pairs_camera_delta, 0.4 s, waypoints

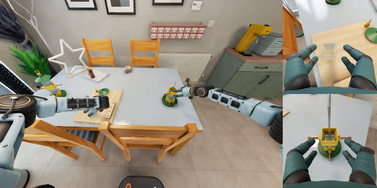R 293 -19 739, -31 -1 95, 91 -30 29, 71, tips 19 -44 131, 19 44 131, -19 43 131, -19 -44 131. L -367 109 696, -67 26 70, 42 -64 64, 65, tips 19 41 131, 19 -41 131, -19 -40 131, -19 40 131. Base. Head 2 45. Camera 686, 0 -71 -71

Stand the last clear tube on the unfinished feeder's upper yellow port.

R: position x=+2 y=+1 z=-7 rotation rx=-0.2 ry=-0.2 rz=-0.1 grip=+1 thumb thumb_x=+0 thumb_y=+0 thumb_z=+0 index index_x=+0 index_y=+0 index_z=+0 middle middle_x=+0 middle_y=+0 middle_z=+0 ring ring_x=+0 ring_y=-1 ring_z=+0 | L: position x=-19 y=+37 z=+47 rotation rx=-0.1 ry=+0.3 rz=-0.4 grip=+1 thumb thumb_x=+0 thumb_y=+0 thumb_z=+0 index index_x=+0 index_y=+0 index_z=+0 middle middle_x=+0 middle_y=+0 middle_z=+0 ring ring_x=+0 ring_y=+0 ring_z=+0 | base forward=+0 left=+0 turn_left=+0.0 | head pan=+0.1 tilt=+0.0
